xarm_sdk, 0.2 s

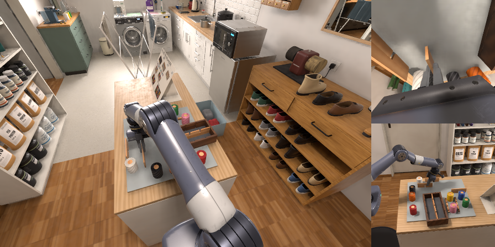R 567 203 57, -41 0 -91, 0 -100 0, 5. Base. Camera 20 131 748, 68 -21 -70, -29 -96 0
arm.set_servo_cartesian([566.6, 203.2, 56.9, -179.8, 24.0, 0.0])
arm.set_gripper_position(39)
base.move(0.0, 0.0, 0.0)

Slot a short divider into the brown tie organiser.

arm.set_servo_cartesian([567.3, 203.1, 53.0, -179.7, 23.9, -0.1])
arm.set_gripper_position(3)
base.move(0.0, 0.1, 0.0)
